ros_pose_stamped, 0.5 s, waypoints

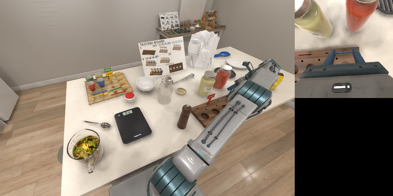R 361 -667 112, 45 -1 -89, -1 -100 0, 55. Base. Head -24 44. Camera -1 116 642, 66 -29 -69, -41 -91 0
pose: {position: {x: 0.3614, y: -0.6671, z: 0.1120}, orientation: {x: 0.973, y: -0.007, z: 0.231, w: 0.001}}
gripper: {position: 0.0550}
base: {forward: 0.0000, left: 0.0000, turn_left: 0.000}
head: {pan: -0.418, tilt: 0.767}

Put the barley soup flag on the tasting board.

pose: {position: {x: 0.3618, y: -0.6671, z: 0.0995}, orientation: {x: 0.973, y: -0.007, z: 0.231, w: 0.002}}
gripper: {position: 0.0448}
